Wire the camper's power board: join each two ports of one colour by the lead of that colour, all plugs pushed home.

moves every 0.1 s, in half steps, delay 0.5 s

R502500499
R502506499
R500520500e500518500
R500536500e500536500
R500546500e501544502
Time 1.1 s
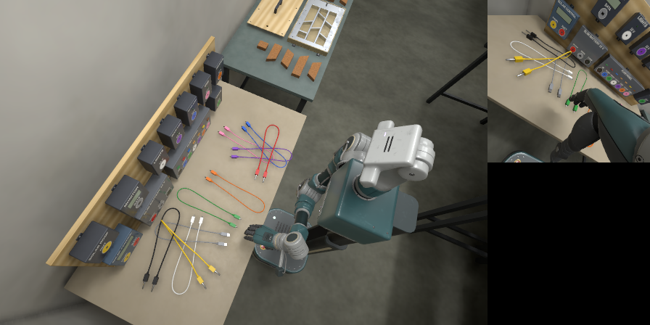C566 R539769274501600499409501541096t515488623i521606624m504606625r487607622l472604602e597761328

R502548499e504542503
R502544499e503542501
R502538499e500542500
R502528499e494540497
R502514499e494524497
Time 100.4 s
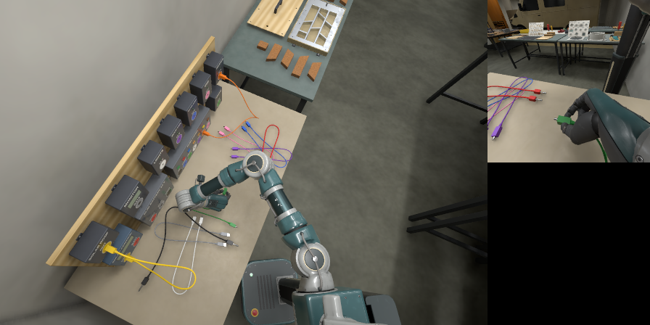C566 R500775331522578558594500466001t515536623i516558625m506545563r490543556l478541551e530699331

R479498562500428502500
R483488564500428502500
R479484564500430500500
R475486564500434500500
R467494559500444502500
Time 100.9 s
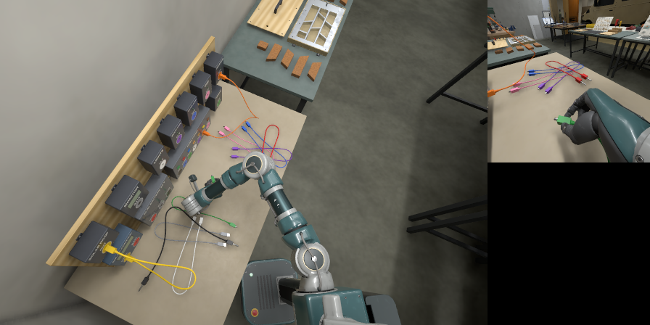C566 R487783348482578560596499529001t515536623i516558625m506545563r490543556l478541551e532700332

R459502549500460502500
R459506535500478500500
R470506519
R484504506500498502500
R496500500t504524490i504477489r500501499l500501499
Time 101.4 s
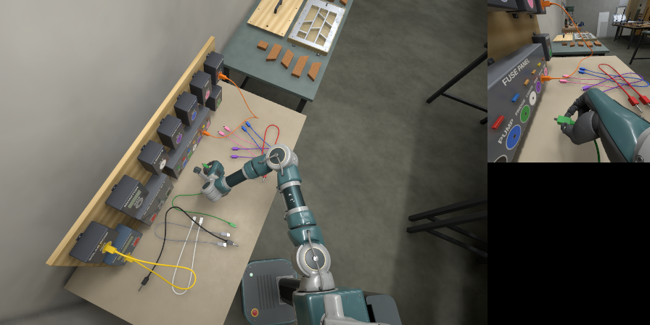C566 R479781363453579539563499577001t515536623i516558625m506545563r490543556l478541551e553698338

Rt503516494i502484494m500501499
Rt503513496i502487496
Ri502487495
hold
hold
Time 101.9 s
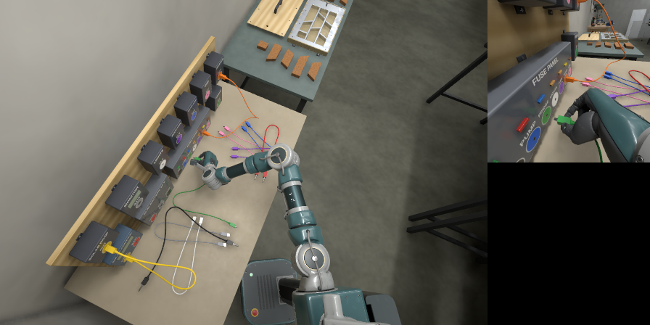C566 R469782373444579526542499591001t515536623i516558625m506545563r490543556l478541551e553698338

hold
R500496498500502498500t502517494i503485494m500499501r500499500
R498496500498504498500t502522491i504480491
R496496500498504498500i504479491
R498496500500504498500t502523490i502478490
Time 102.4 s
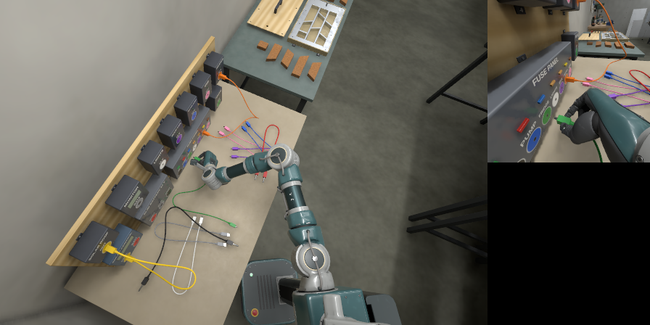C566 R468782373444578526542500591002t517535624i516558625m506546562r490544555l478542550e553698338

R502496500500504498500t503523491
R502496500
hold
hold
R502498496500510502500
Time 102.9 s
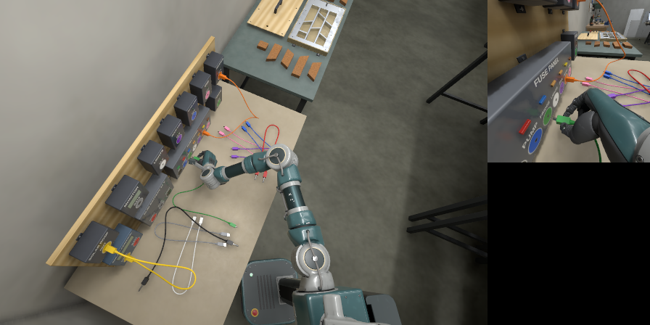C566 R468782373445579526543500590001t517535624i519558625m506545563r490543556l478542550e551698338

R504500494502520506500t506522491i500477490
R502502492502524506500
R502500494502524504500
R502498496502516504500
R504498498500506502500i504478491
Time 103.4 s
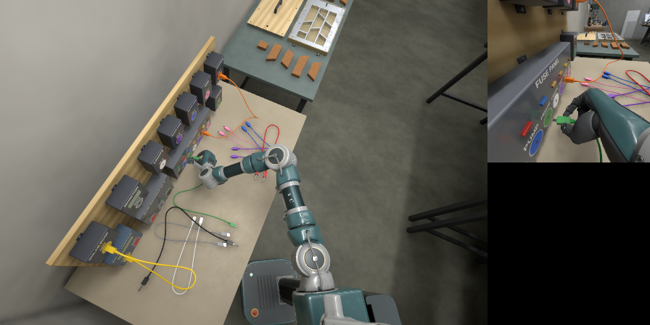C566 R468782374446580527545500589001t515536624i520558625m506545563r490543556l478542550e551698338

hold
hold
Rt500523491i503478490
hold
R502498498500492500500
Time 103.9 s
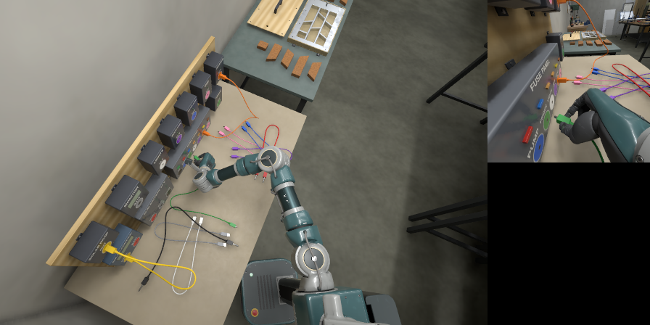C566 R468782373449577538561501579001t519535624i516558625m506545563r490543556l478542550e544699336

R504498500500484498500t503522491i498476489
R506496500500482496500
R506496502498482498500t508521491i498476488
R504496500498480498500t509522491i501476489
R504496500500480498500
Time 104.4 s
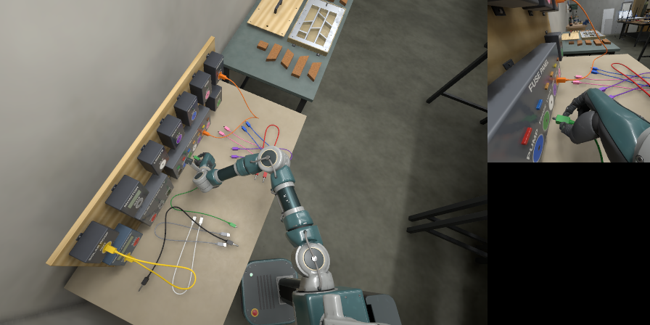C566 R468782373449577538561501579001t517536624i522558626m506545563r490543556l478542550e544699336

R504496500500480498500t505523491i503478490
R504496502500482498500
R504498500500488498500t499522491
hold
hold
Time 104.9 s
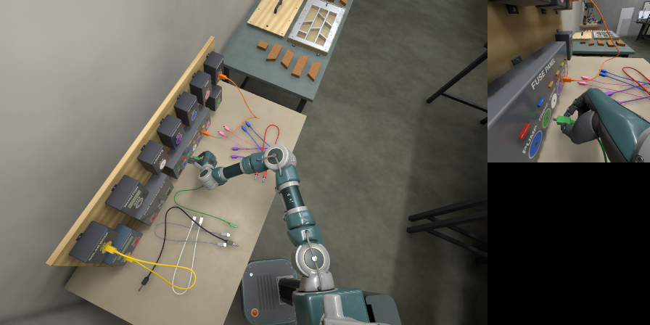C566 R468782373446579529547501588001t517536624i517558625m506545563r490543556l478542550e551698338

R502498498498490498500
R502496500498480498500
R506496504498476498500t498522491
R506496502500476498500
R502496500500486498500
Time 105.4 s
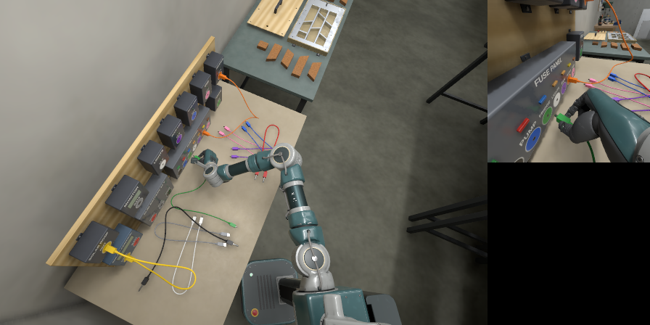C566 R469782374444580521536500593001t520536624i516558625m506545563r490543556l478542550e555698339

hold
hold
R502498498t498522491i505477489
R502498498
R496498498500504500500
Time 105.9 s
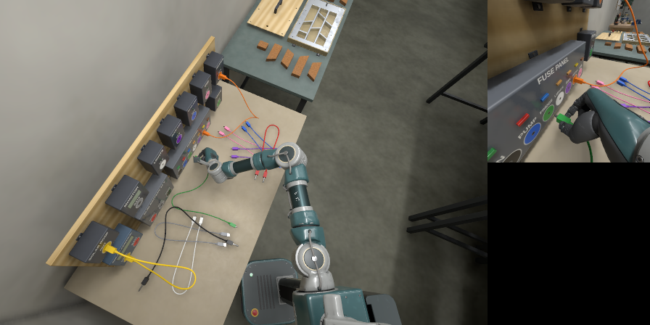C566 R469782374443581511520501598001t519536624i516558625m506545563r490543556l478542550e560697339

R490498500500508500500
R488498500500508502500
R490498500
R494498502500502500500
R494498502
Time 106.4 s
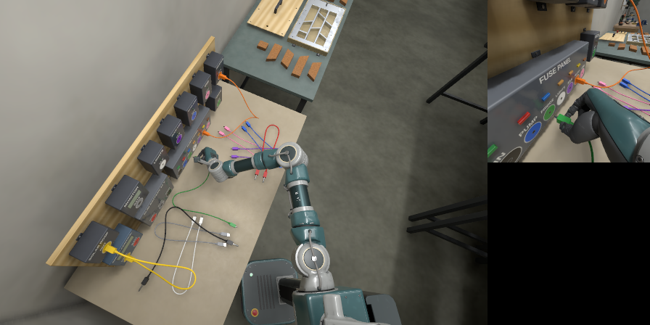C566 R468782374443582510518501598001t518536624i516559625m506545563r490543556l478542550e561697339

R494498502
R492498500
hold
Rt502524490i505474488
R498498498i505475488
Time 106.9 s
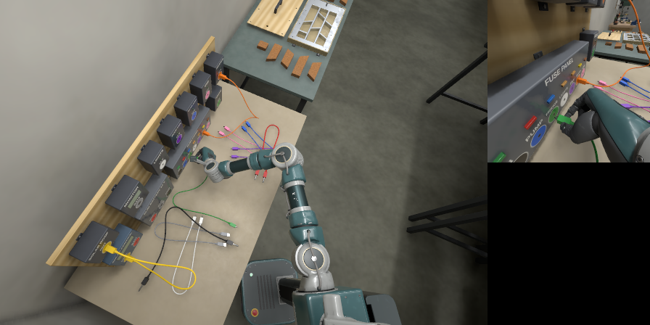C566 R465782375443581512523502597001t516536624i516558625m506545563r490543556l478542550e557698339

Ri505474488
Rt505529486i506470484
Rt506531484i507468482
R508498494t507533483i507466481r500501500
R522498490t505526489i505473487m500501499r500501499
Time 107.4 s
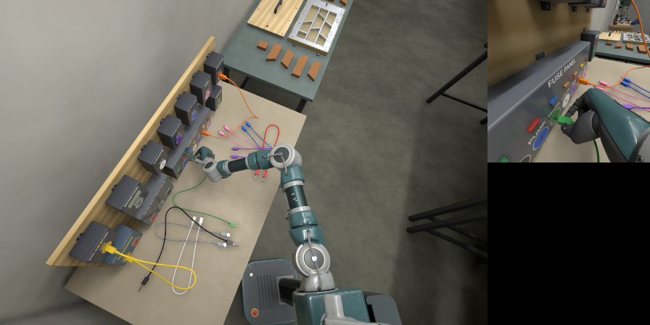C566 R464782375443581513524501597001t515536624i516558625m506545563r490543556l478542550e555698338

R528498489t505521492i504477490
R520498492t505522491r499500500
R510498494
hold
hold
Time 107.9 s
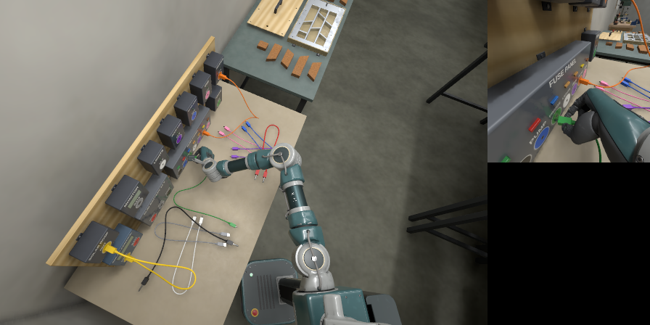C566 R464781375443581512523502597000t513536623i516558625m506545563r490543556l478542550e555698339

hold
R498500496502536504500
R492502494502568510500t506522491m500499501
R486502492502558508500t506524490i502475488
R490500496502534504500t507529486i503470484e444500489
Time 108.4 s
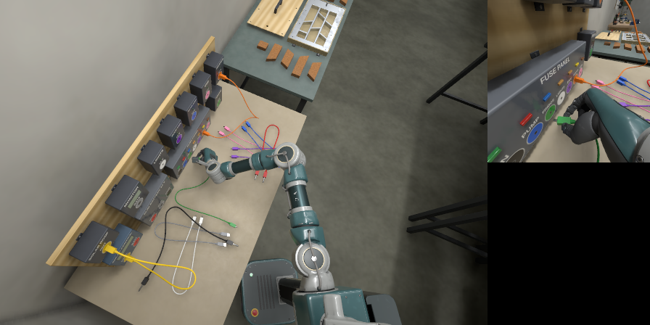C566 R468781373443581512523501597001t514536623i519558625m506546562r489543555l478542550e559697339

R496498500502514502500t507529487i504471485
R494494504t506522491i504478490m500501499
R496498502500502500500i504478490
R492498500t503522491
hold
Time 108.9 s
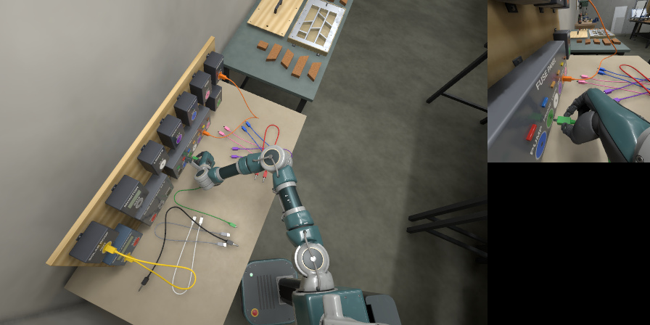C566 R466782374448579533556502583001t514536624i517558625m507545563r489543555l478542550e547699337

R498498498
Rt502527488i506473487m500499501
Rt503532484i507468483
R502498498t504538479i509463477
R512498492t505542475i510459473
